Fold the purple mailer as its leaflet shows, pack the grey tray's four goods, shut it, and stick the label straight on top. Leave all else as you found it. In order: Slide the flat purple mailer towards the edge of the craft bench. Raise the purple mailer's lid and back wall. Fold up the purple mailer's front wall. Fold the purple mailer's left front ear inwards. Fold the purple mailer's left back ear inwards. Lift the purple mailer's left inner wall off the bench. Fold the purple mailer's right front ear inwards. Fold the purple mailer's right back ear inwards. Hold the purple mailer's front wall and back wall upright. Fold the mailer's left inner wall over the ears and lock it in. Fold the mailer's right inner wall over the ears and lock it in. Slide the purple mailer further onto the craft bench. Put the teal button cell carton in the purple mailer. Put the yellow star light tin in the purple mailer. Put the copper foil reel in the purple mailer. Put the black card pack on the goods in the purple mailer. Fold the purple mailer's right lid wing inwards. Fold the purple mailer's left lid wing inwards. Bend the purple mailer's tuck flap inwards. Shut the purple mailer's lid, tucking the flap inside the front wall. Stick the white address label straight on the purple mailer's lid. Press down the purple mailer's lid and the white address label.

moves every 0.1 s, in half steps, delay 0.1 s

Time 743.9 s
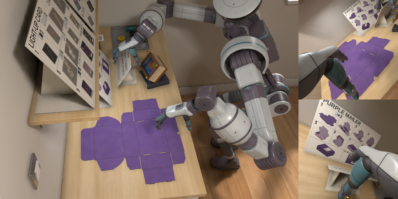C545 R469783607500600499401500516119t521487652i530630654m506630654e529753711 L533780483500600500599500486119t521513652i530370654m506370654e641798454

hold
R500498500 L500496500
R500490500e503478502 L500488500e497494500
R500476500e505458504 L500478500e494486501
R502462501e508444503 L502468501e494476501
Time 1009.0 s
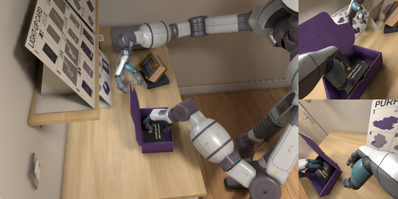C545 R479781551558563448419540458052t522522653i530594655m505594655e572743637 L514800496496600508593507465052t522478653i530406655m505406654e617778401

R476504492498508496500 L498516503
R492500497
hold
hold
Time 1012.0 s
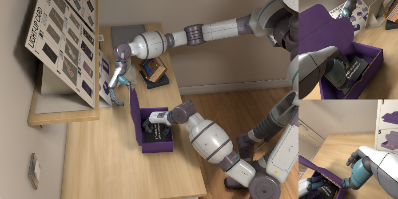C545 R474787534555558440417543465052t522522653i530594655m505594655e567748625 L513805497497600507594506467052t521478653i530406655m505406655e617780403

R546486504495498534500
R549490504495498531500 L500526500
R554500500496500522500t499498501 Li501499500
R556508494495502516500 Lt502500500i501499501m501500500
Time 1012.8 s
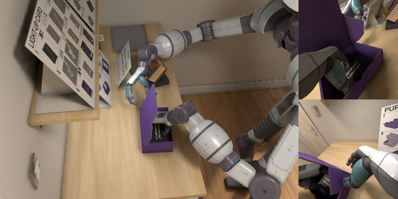C545 R493785531531568434406511467050t520524653i530594655m505594655e589754646 L514805497496600507594506467051t521478653i530406655m506407654e617780403

R504484451479514512500t502496500
R497488453481518509500
R492494460484524508500t503499500
R493496465485528507500t503500500e525534486
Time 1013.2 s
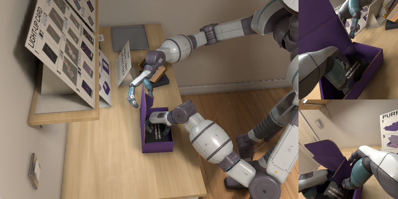C545 R493782522517562424403499477055t520519654i530594655m505594655e594760645 L514805497496600507594506467051t522478653i530406655m506406654e617780403

R495498469488526506500t503501500 Lt501501501i499500500m500498501
R494500481493518502500t502502500
R494502491497508500500t502503500
Lm500498501
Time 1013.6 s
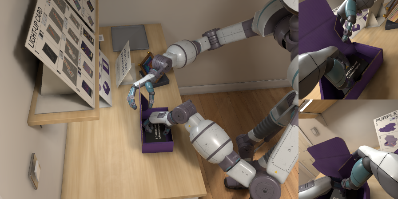C545 R492781517503558418400495492055t522519654i530594655m505594655e599767642 L514805497496600507594506467051t522477653i529406655m506406654e617780403

Rt501503500
L500528500
Rt501503499 Lt501502501
R494504498t500503499
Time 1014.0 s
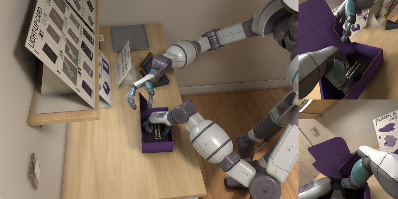C545 R492780517503557418400495492053t522521654i530594655m505594655e599767642 L514805497496600507594506467052t522478653i529406655m506406654e617780403

R494506498 Li501500499
Lt501502500
hold
Rt499501500 Lt501502500
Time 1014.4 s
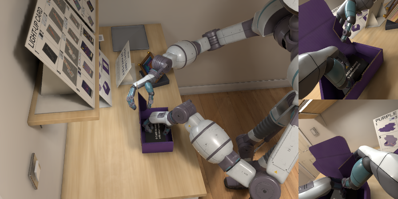C545 R492781517503557418400495492051t523522653i530594655m505594655e599768641 L514805497496600507594506467052t521478653i530406654m506406654e617780403

Li500500501
Rt499499501i500495500m500496500 Lt501502501
Ri500494500m500495500 Lm499498501
Rt499499500i500494500m500495500 Lt501503501
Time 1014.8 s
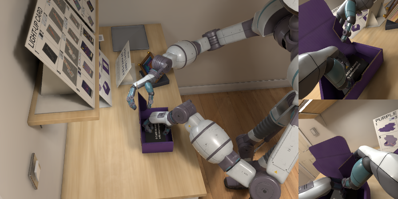C545 R492781517503557418400495492050t522522653i530592655m505592655e599768641 L514805497496600507594506467052t521478653i530406655m506406654e617780403

Ri500494500m500495500
Ri500494500m500495500
Ri500494500m500495500
Rt500501500i500494500m500495500
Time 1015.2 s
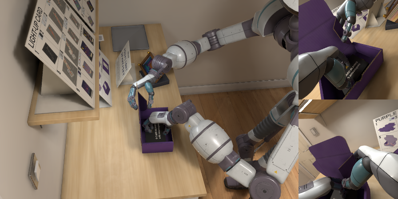C545 R492781517503557418400495492044t521520653i530584655m505585655e599768641 L514805497496600507594506467052t521478653i530406655m505405655e617780403

Ri500494500m500495500 Li499499500
Ri500496500m500495500
Ri500499499m500495500 Lm501499500
Rm500495500
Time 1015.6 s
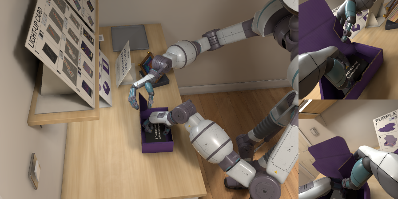C545 R492781517503557418400495492039t521520653i530579655m505579655e599768641 L514805497496600507594506467052t521478653i529406655m505405655e617780403

Rm500494500
R496502499t500509499i499496499m500498499
Rt501523497i499488497m501495497 Li501500500
Rt503534492i499480493m501491495
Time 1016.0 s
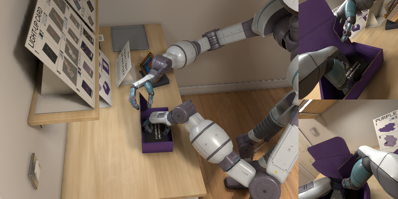C545 R492781517503557418400495492034t521523653i530578654m505576655e599768641 L513805497496600507594506467052t521478653i529406655m506405654e617780403

Rt503532491i500480492m501489495
Rt502523493i500480493m500489497
Ri500482494m500491498
Rt501512497i499485495m500493499
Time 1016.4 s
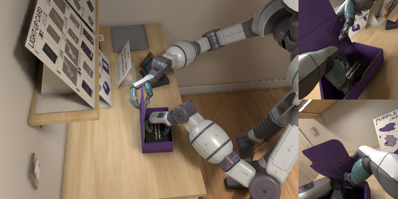C545 R492781516503557418400495492004t522543650i530567652m506568652e599768641 L513805497496600507594506467052t522478653i530406655m506405654e617780403

Rt500511497i499488496 Lm499499501
Ri499489496
Rt501516495i499486495m501491497
Lt500503500
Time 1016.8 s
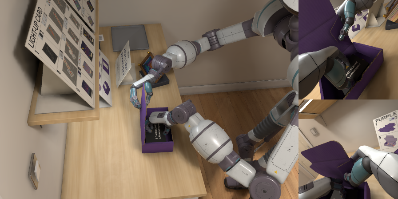C545 R492781517503557418400495492004t522541651i530565653m506566653e599768641 L513805497496600507594506467052t522478653i530406655m506406655e617780403

hold
Rt501521494i500484494m500490496
Rt502524492i500482492m500489495 Lm500499500
Rt502527490i500480491m501488494
Rt502528490 Li499500499
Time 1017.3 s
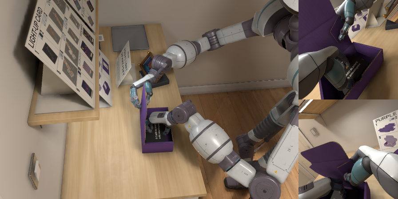C545 R492780517503557418400495492003t522540652i528564653m505565654e599768641 L513805497496600507594506467052t521479653i530406655m506406655e617780403

L501530498t500503501
hold
Lt501502501i500499500
Rt500514496i499490496m499494497 Lt501496500i500502500m500502500
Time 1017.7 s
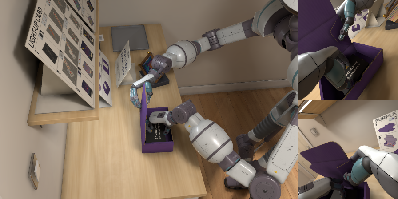C545 R492781517503557418400495493003t522541652i530563653m507565654e599768641 L513805497496600507594506467053t521479653i529406654m506405654e617780403

Rt499500500i499500500m500499500 Lt501491499i500505500m500503499
Rt500499500i500501500m500501500 Lt501489499i500507500m500504499
hold
Rt500500499i500501500m500501500 Lt501493500i500502500
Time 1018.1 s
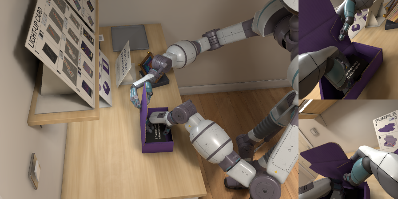C545 R492780517503557418400495492006t522539652i530565654m507566654e599767641 L514805497496600507594506467047t521476652i529410654m506407653e618780403

Rt500499500m500501500 Lt500496500i500499500m500500501
Rt500496500i500505500m501505500 Lt500498500i500497500m500499501
Rt500491500i500516500m500515500 Lm500498501
Rt500487501i500522500m499520500 Lt500499501i501497501
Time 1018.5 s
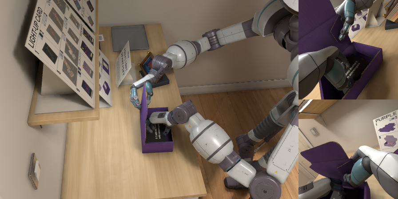C545 R492781517503557418400495492010t522537652i530567654m507568654e599768641 L514805497497600507594506467045t521476652i529411654m506409654e618780403

Rt500484501i499524499m498517500 Lt500500501i500497501
Rt500483500i500514500m499512500
Rt500483500i500508501m499509501 Li500498500
Rt500488499i500502501m500506500 Lt500500501m500498501
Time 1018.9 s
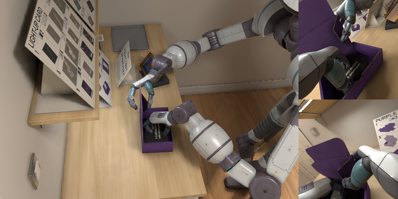C545 R492781517503557418400495492051t521519653i530592653m506589654e599768641 L514805497496600507594506467048t521476653i530408654m506408654e617780403

Rm500503500
Rt500499500 Lt500501500
Rt500502500
R498506506503494500500t501504501
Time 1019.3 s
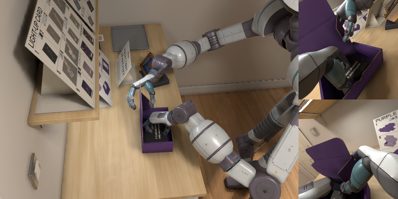C545 R492781517503557418400495492066t521507652i530594654m506594654e599768641 L514805497496600507594506467049t521477653i530408654m506408654e617780403

R500506520508482503500t501506501
R499508539513472502500t500507501
R495512551517472500500t500507500 Li500499500
R494508562520476497500
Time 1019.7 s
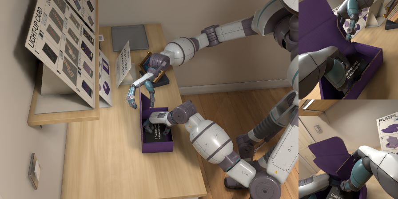C545 R493781520511561422402494482061t522512653i530594654m506594654e596761646 L514805497496600507594506467049t521477652i530407654m506408654e618780403

R499498573520484497500t500503500 L498528499
R512484583522490501500t499502500 L500514490503500502500
R531474582522492507500t499502500e527438564 L505490476504500501500t500500501
R554470564525490513500t500503500 L510458455508498499500
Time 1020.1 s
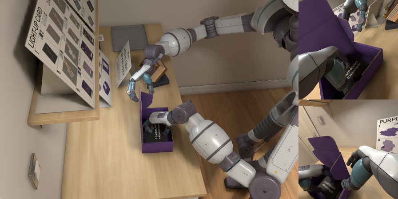C545 R494781535520571433405498469056t522517653i530594654m506594654e596751654 L514805496497600507594505467050t521477652i530407654m506407654e618780403

R577474534530490517500t500503500 L513426438512496497500t500501501m500499500
R593488501534488518500t500503500 L518420424515496493500i500499500
R596496481534488518500 L520430415517496490500
R589504466533488516500 L518446404519496487500
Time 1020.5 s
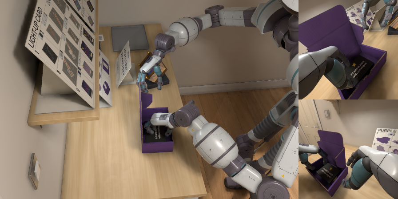C545 R508776544515585450407494463053t521520653i530594654m506594654e602740665 L516793485499599515595505469051t521478653i530406654m506406655e621774393

R583510457531488515500 L518462394525496483500
R572512449528490516500 L513478388529494481500
R556514444527492514500 L502488392529492481500
R535518442523492512500 L486498403527494483500
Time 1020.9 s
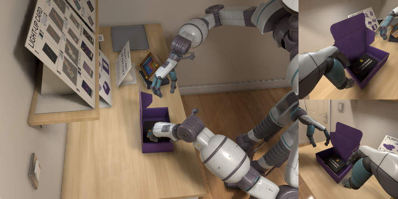C545 R524778537507595470411492455053t521521653i530594654m506594654e602741664 L520784466508595530596501472052t522478654i530406654m506406655e632765379

R514520441519492509500e451534445 L471502422523494485500
R490526436515494506500e444536434 L452504437521494485500
R470532426512496507500e439542421 L432500450519494487500
R453536419511496505500e439542411 L414502462519496487500
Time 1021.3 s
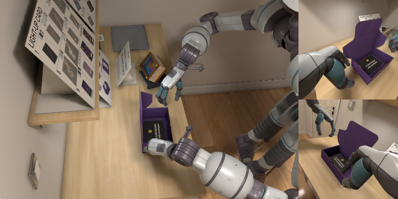C545 R528782525501599484414493449053t521521653i530594654m506594654e593749653 L515782449516587547597495476052t522478654i530406654m506406655e634761375

R440538416506498505500e441536408 L394500475519496487500
R440538429505500504500 L385498491518494489500
R455544453503502502500 L385502512515494489500
R473542473500504503500 L405502539513496492500
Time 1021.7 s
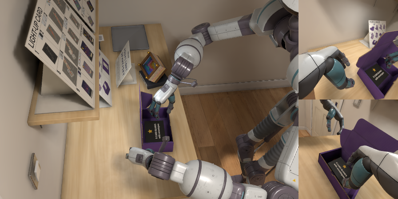C545 R517789509499600490415494448052t521521653i530594654m506594654e581756635 L495782444523577559597489477052t522478654i530406654m506406655e617762383

R487542488499506502500 L438502568509496494500
R494542495500506503500 L472506579507496498500
R495540496500504503500 L495504571
R496540492500504503500 L505506548500498500500
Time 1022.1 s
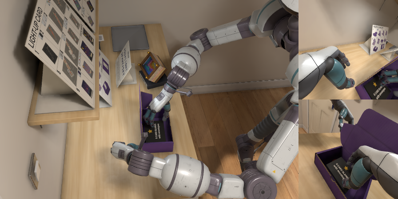C545 R513798506498600492413494451052t521521653i530594654m506594654e580761629 L481782456526570566596485478052t522478654i530406654m506406655e602763395

R493536492502506501500 L505504524
R496528495
hold
hold
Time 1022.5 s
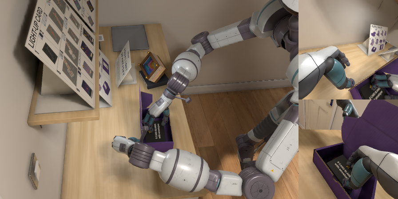C545 R512805504497600492412494453052t521521653i530594654m506594654e582765627 L482782462526570567597485479052t522478654i530406654m506406655e602765397

hold
R500502500
R498508499
R498518499
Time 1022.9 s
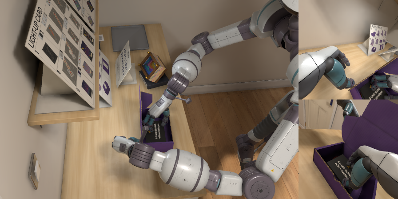C545 R512805504497600492412493453052t521522653i530594654m506594654e582765627 L482782462525570567597485479052t522478654i530406654m506406655e602765397

R500524500
R500526503
R499528502t500502500i500499500
Rt501506500i500496500m500498500
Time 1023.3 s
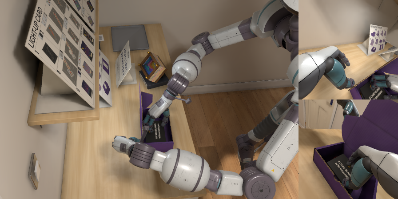C545 R512806504497600493412494453052t521522653i530594654m506595654e582765626 L482782462525570567597485479052t522478654i530406654m506406655e602765397

Rt501510499i500493499m500496499
hold
Rm500497500
Rt500506500i500501500m500500501
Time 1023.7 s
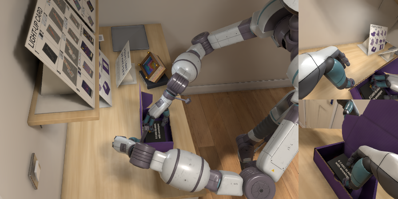C545 R512806504498600493412495453047t521523652i530588654m506592653e582765626 L482782463525570567597485479052t522478654i530406654m506406655e602765397

Rt500504501i500503501
Rt500502501i500504501m500502501 L501502498502500494500
R497528500t500501501i500503501 L513500499503500485500
Ri500502500 L529502501501500486500
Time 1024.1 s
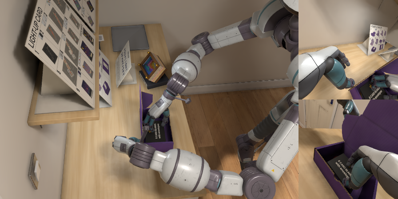C545 R512806504498600493412495453047t521523653i530590654m506591653e582765626 L483782463526570567596484479052t522478654i530406654m506406655e602765397

Rt500501500i500502500 L544504505499502494500
Rt500501500 L553510509500502503500
L555512513502500507500t500502500
L550510524505496511500t501504500
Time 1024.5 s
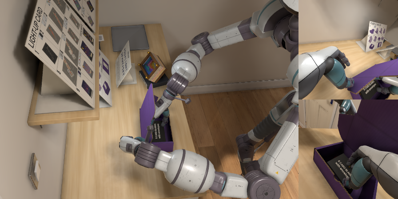C545 R512806504498600493412495453049t521523653i530593654m506591654e581765626 L491783463530568567595480478049t521475653i530406654m506406655e608767394

Rt500500501 L537502537507490518500t501507500
L520492547512486521500t501508500
L504486552517486520500t501507500e541536515
L491486550518484516500t502505501
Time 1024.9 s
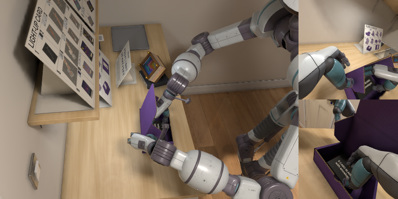C545 R512806504498600493412495453049t521523653i530593654m506591654e581765626 L499782469517568571598492484051t520477653i530406654m506406655e620773392

L485490544516478512500
L487494538515474511500t503501501
L488498533513472509500t503499500
L490500525510478507500t503498500
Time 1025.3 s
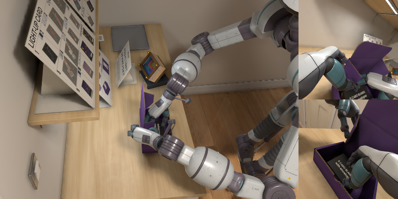C545 R512806504498600493412495453049t521523653i530593654m506591654e581765626 L497779479501561579600502497057t520483653i530406654m506406655e626780397

Rm500503501 L492500514505488504500t502497500
L494502505t502497500
Lt501497500
Lt501497500
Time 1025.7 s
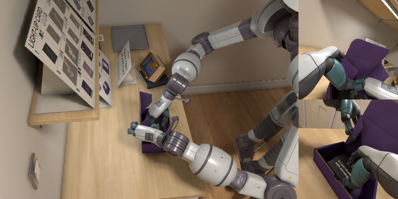C545 R512806504498600493412495453049t521523653i530593654m506591654e582765626 L496778482491558581600506507055t522481653i530406654m506406655e630784401

Lt500497500
L494504501t500497500
L492506501
L490506500
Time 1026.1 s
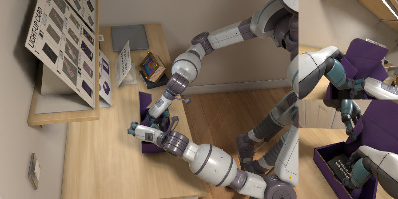C545 R512806504498600493412495453049t521523653i530593654m506592654e582765626 L496779482491557581600506507053t522479653i530406654m506406655e630784401

hold
Lt499498500
hold
Lm500501500
Lt499500500i500503501m500505500
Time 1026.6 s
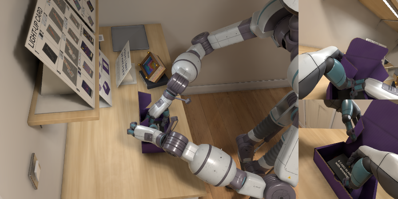C545 R512806504498600493412495453049t521523653i530593654m506592654e582765626 L495779482491557581600506507052t522478654i530406654m506406655e629784401

Li500504501
Li500505500m500505500
Li500506500m500505500
Li500507500m500505500
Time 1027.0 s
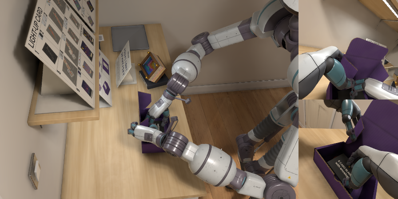C545 R512806504498600493412495453049t521523653i530593654m506592654e582765626 L495779482491557581600506507047t522478654i530410655m506411655e629784401

Lm500505500
Li500507500m500505500
Li500507500m500505500
Li500507500m500505500
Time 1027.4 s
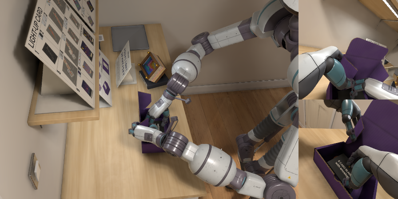C545 R512806504498600493412495453049t521523653i530593654m506592654e582765626 L495779482491557581600506507040t522479654i530418655m506418655e629784401

Li500507500m500505500
Li500501500m500505500
Li500500499m500506500
Lm500506500
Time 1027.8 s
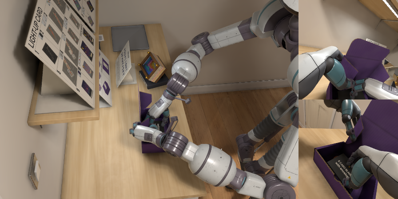C545 R512806504498600493412495453049t521523653i530593654m506592654e582765626 L495779482491557581600506507037t521480654i530422655m506424655e629784401

Lt501487499i500509498m500503499
Lt502473495i500517495m501506496
Lt503463490i499523492m501509494
Lt503469490i499520491m501509495
